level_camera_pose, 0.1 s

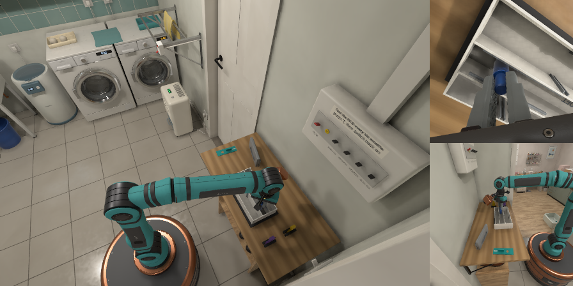R 206 992 410, 0 100 0, -94 0 33, 13. Camera 1066, -1 79 61, 100 1 0
R551748353500600500406500533013

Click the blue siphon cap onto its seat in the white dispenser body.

R551751353500600500406500533000
